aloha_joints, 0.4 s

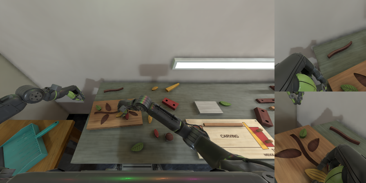R joints 32 13 -55 106 35 -67 37, 387 111 785, -22 36 -91, 82 57 2, 13, tips 15 27 124, 15 66 125, 6 45 63, -10 43 56, -22 42 51. L joints 3 82 -12 112 82 -41 31, 444 344 869, 1 -41 -91, -100 -2 -1, 0, tips 15 -40 124, 18 -51 125, 6 -44 68, -10 -42 60, -22 -40 54. Torso joints 362. Base. Head 0 49. Camera 100 3 1328, 66 0 -75, 0 -100 0
[0.046, 1.432, -0.207, 1.961, 1.438, -0.720, 0.547, 0.00, 0.015, -0.040, 0.124, 0.018, -0.051, 0.125, 0.006, -0.044, 0.068, -0.010, -0.042, 0.060, -0.022, -0.040, 0.054, 0.557, 0.223, -0.961, 1.852, 0.615, -1.172, 0.647, 0.14, 0.015, 0.027, 0.124, 0.015, 0.066, 0.125, 0.006, 0.045, 0.063, -0.010, 0.043, 0.056, -0.022, 0.042, 0.051, 0.362, 0.000, 0.000, 0.000, 0.000, 0.851]

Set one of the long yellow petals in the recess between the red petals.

[0.046, 1.431, -0.207, 1.961, 1.437, -0.720, 0.547, 0.00, 0.015, -0.043, 0.122, 0.018, -0.047, 0.124, 0.007, -0.044, 0.068, -0.010, -0.042, 0.061, -0.021, -0.040, 0.054, 0.573, 0.221, -0.952, 1.873, 0.624, -1.201, 0.659, 0.16, 0.015, 0.026, 0.124, 0.015, 0.068, 0.125, 0.006, 0.045, 0.069, -0.010, 0.041, 0.062, -0.021, 0.040, 0.056, 0.362, 0.000, 0.000, 0.000, 0.000, 0.849]
